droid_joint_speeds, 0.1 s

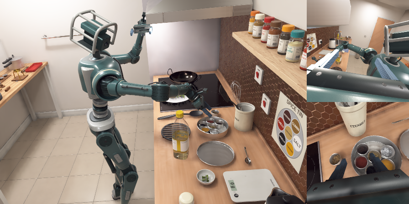R joints 95 49 -116 93 47 -62 -89, 606 -342 1005, 58 -33 -74, -47 -88 2, 70. L joints 72 27 -19 103 -45 78 -22, 331 65 1447, -37 -93 -7, -93 38 -1, 110. Torso joints 486. Base. Camera -41 -1429 1805, 23 84 -49, 95 -31 -9

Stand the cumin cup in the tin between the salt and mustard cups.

[-0.18, -0.56, 0.09, -0.49, -0.10, 0.12, -0.03, 0.37, 0.00, 0.00, 0.00, 0.00, 0.00, 0.00, 0.00, 0.00, 0.000, 0.000, 0.000, 0.00]
